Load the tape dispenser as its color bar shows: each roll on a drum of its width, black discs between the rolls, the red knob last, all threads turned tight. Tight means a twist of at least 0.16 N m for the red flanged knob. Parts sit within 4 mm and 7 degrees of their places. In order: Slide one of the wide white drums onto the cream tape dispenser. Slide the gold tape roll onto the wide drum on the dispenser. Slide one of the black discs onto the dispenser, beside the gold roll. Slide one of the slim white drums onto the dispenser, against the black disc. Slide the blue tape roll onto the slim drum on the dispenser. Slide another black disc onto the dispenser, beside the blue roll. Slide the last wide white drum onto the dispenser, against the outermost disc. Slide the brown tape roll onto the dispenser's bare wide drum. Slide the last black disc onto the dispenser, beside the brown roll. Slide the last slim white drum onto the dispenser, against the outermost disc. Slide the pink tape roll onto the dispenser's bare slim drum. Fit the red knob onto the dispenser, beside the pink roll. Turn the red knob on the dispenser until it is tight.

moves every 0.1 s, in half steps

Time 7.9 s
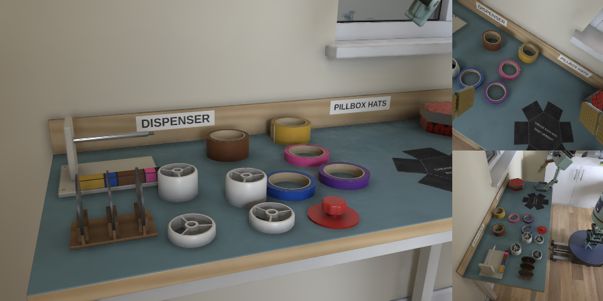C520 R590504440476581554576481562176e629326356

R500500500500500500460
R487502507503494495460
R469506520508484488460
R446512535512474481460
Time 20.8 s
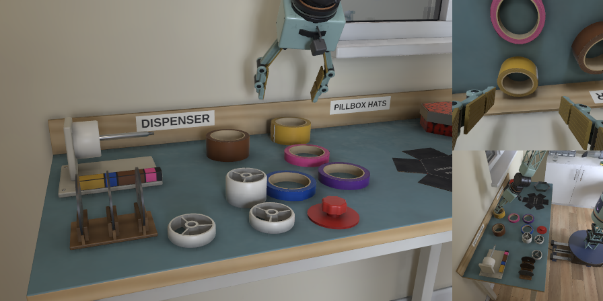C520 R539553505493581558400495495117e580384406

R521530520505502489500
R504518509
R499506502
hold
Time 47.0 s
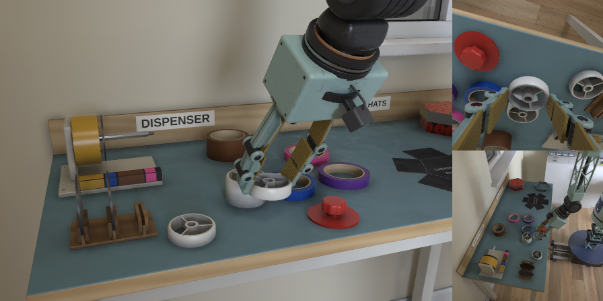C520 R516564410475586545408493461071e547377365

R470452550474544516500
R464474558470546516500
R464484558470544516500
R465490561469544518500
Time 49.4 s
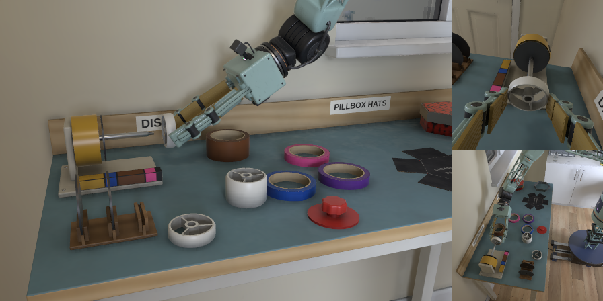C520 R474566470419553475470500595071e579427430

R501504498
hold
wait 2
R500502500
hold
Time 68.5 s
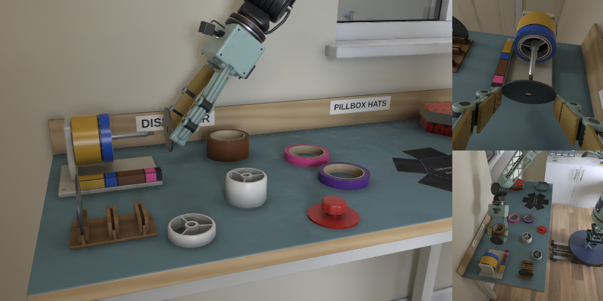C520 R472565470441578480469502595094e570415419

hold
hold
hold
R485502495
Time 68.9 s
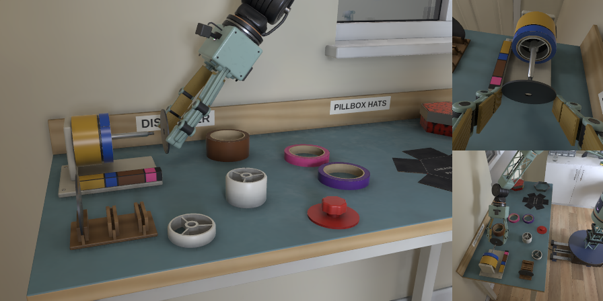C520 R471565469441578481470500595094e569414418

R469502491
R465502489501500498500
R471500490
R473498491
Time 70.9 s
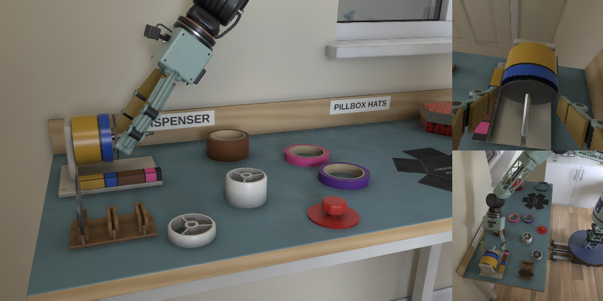C520 R447566462441578482470500596110e556421411

R506478501
R517456502505498498479
R535440493520490497500
R550438481533482492500
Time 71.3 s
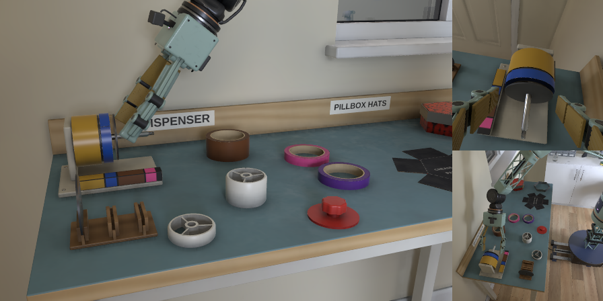C520 R449559462441579484469496595106e558411408

R562454466543476486500
R569476457548470481500
R568492449547466479500
R570498450546464476500
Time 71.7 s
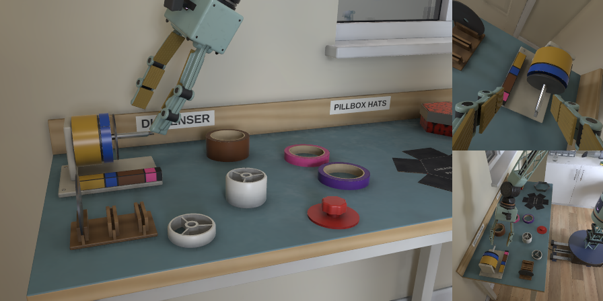C520 R465551453450587503448467579089e561389395

R568500449545462473500
R566500448542460474500
R565500448542460474500
R566502448540460473500
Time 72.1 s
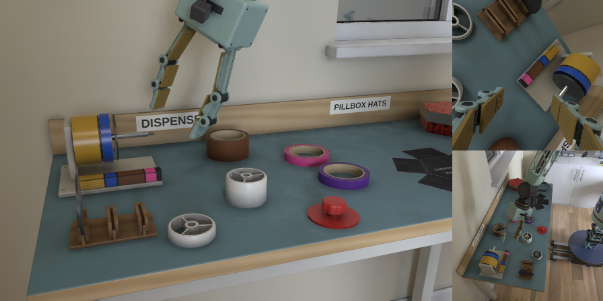C520 R479549443461590520423456547089e561376382

R569506448539458472500
R575510449539458472500
R577514449537458472500
R575512449536458469500
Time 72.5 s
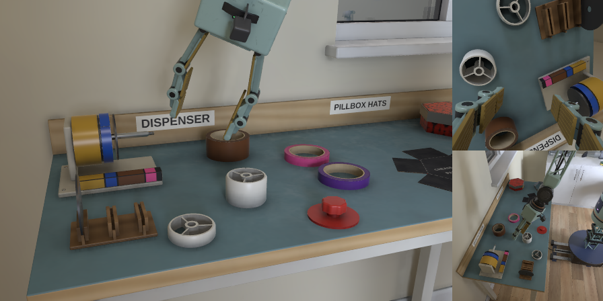C520 R492548433469588535407465507089e560368371

R573510454536460469500
R567508456534460468500
R565514461530464468500
R557524466524470470500
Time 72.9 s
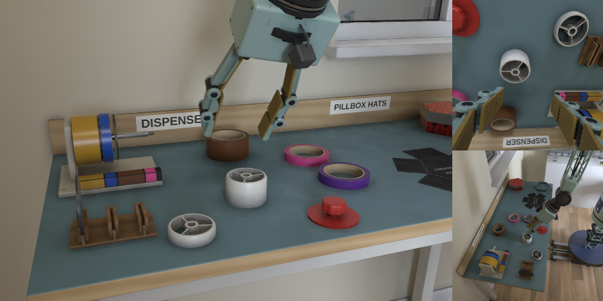C520 R506550423474584548405487471089e556366363

R539534480514480478500
R519536494505492487500
R506524501
R500510500
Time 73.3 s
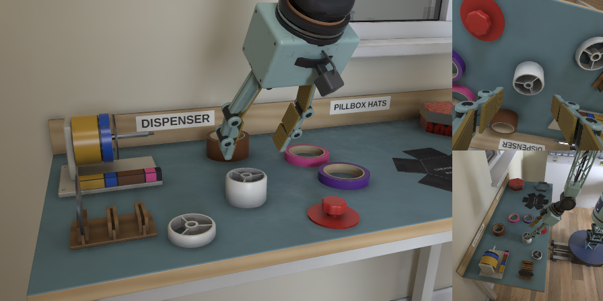C520 R511556421478583551408499461089e552371363

hold
hold
R496518507
R494536517
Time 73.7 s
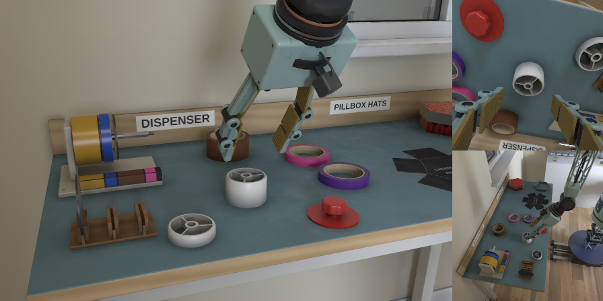C520 R511557421478583551408500462089e551372364

R489556526
R488564528
R491564522
R493554514
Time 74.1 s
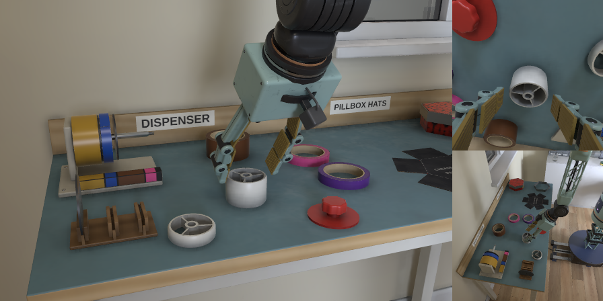C520 R509571427479583551408500462089e545384371

R497540505
R499530502
R499518502
hold
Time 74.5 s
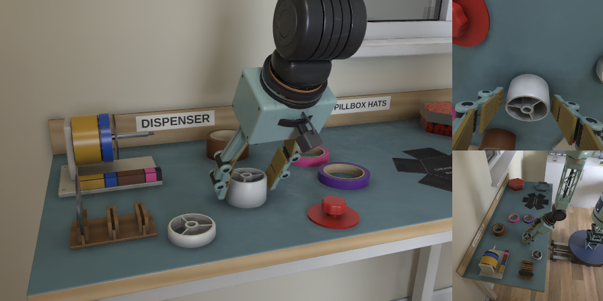C520 R508578428479583551408500462089e542391374

hold
R503498499500500500473
hold
R500500500
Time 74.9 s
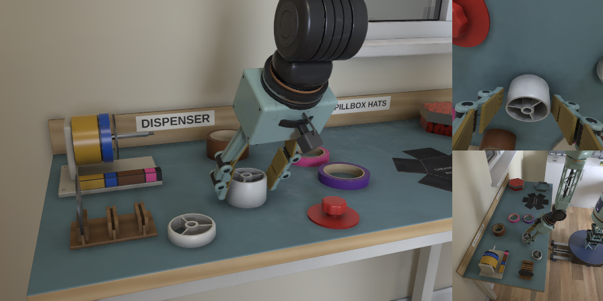C520 R509578428479583551408500462087e542391374

hold
hold
hold
hold
hold
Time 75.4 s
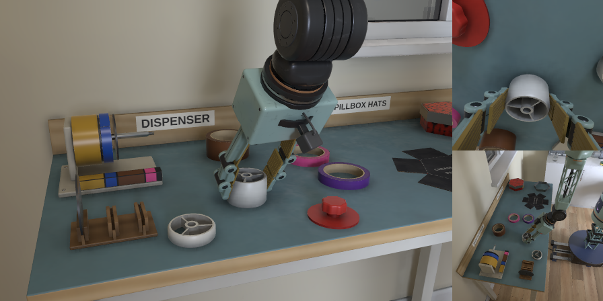C520 R509578428479583551408500462072e542391374

R499480502
R498458504498504504500
R495444511487518509500
R487444521477532515500
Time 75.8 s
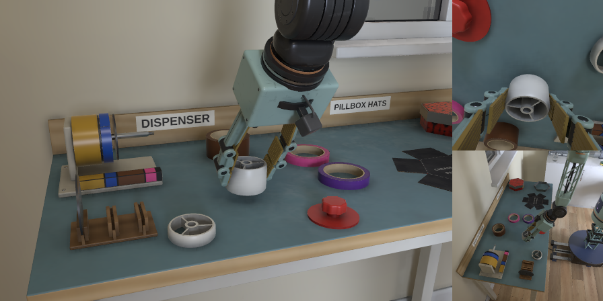C520 R508570429478584550406495467072e547384373

R483456529469540520500
R477470536466540523500
R474484543466540523500
R473490545465540525500
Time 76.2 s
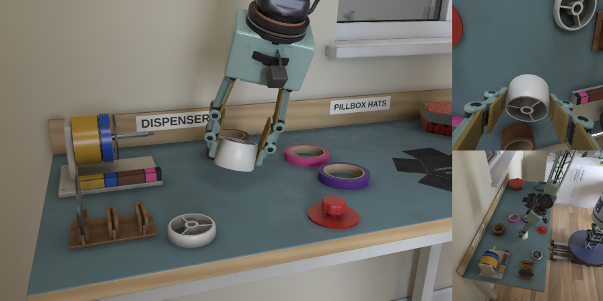C520 R504563436479591536403477501072e556377378

R470494545465540525500
R471496548463538524500
R467494548463536524500
R463490551462536526500
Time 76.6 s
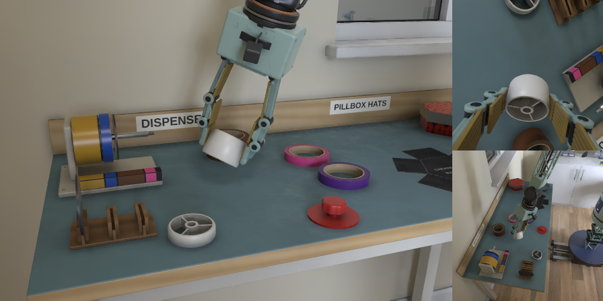C520 R500564443472594520412467533072e564380390

R464492549460536527500
R467496548459534528500
R469498547460532529500
R471498548460532531500
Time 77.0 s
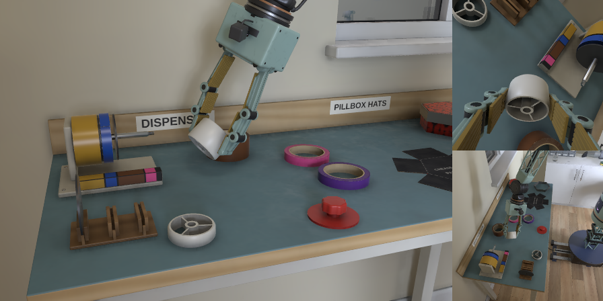C520 R492563454457590500434469568072e570389403

R471498548459532533500
R472502546457530532500
R471504544456526534500
R468506542458524535500
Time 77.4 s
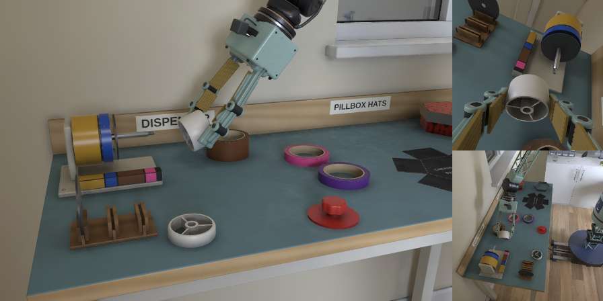C520 R486562464438577485457483589072e577403418

R463508537460522534500
R460512531464518531500
R462518517477510524500
R470518505490506515500
